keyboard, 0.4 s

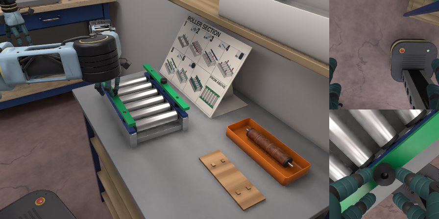R -199 556 878, 0 100 0, -25 0 -97, 24, tips 19 -20 131, 19 20 131, -19 19 131, -19 -19 131. L -612 489 1149, 0 100 0, 71 0 -71, 112, tips 19 66 131, 19 -66 131, -19 -66 131, -19 66 131. Base. Camera 1482, 0 59 81, 100 0 0

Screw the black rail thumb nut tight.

R> d4 w7 e25 x4 thumb 0 3 0 index 0 -4 -1 middle 0 -7 -1 ring 0 7 -1
